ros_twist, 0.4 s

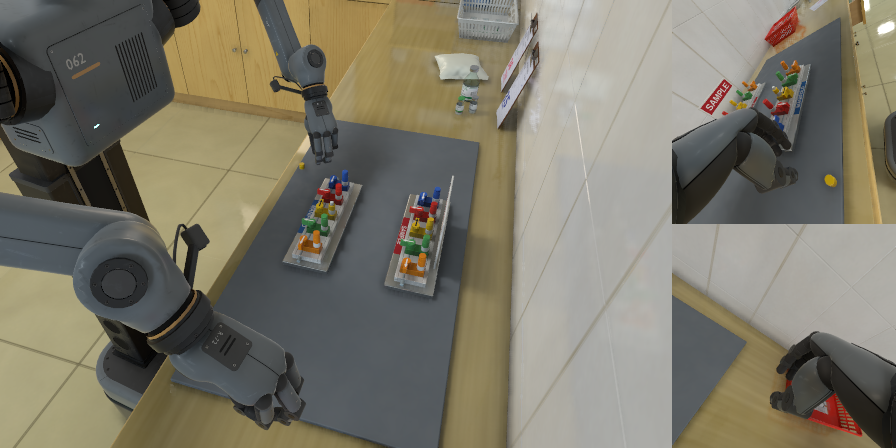R 611 -352 251, 1 1 -100, 100 3 1, 28, tips 17 24 123, 25 68 125, 6 69 124, -13 40 67. L 352 330 72, 0 -1 -100, -71 70 0, 28, tips 16 -25 124, 26 -69 125, 6 -69 124, -13 -40 67. Base. Camera 786 -545 755, -29 66 -69, 92 40 0

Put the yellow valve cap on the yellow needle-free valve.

right_twist: {linear: {x: 0.000, y: 0.000, z: 0.000}, angular: {x: 0.00, y: 0.00, z: 0.00}}
right_gripper: {position: 0.028}
right_thumb: {thumb_x: 0.000, thumb_y: 0.000, thumb_z: 0.000}
right_index: {index_x: 0.000, index_y: 0.000, index_z: 0.000}
right_middle: {middle_x: 0.000, middle_y: 0.000, middle_z: 0.000}
right_ring: {ring_x: 0.000, ring_y: 0.000, ring_z: 0.000}
left_twist: {linear: {x: -0.119, y: 0.032, z: -0.038}, angular: {x: 0.00, y: -0.01, z: -0.90}}
left_gripper: {position: 0.028}
left_thumb: {thumb_x: 0.000, thumb_y: 0.000, thumb_z: 0.000}
left_index: {index_x: 0.000, index_y: 0.000, index_z: 0.000}
left_middle: {middle_x: 0.000, middle_y: 0.000, middle_z: 0.000}
left_ring: {ring_x: 0.000, ring_y: 0.000, ring_z: 0.000}
cmd_vel: {linear: {x: 0.000, y: 0.000}, angular: {z: 0.000}}
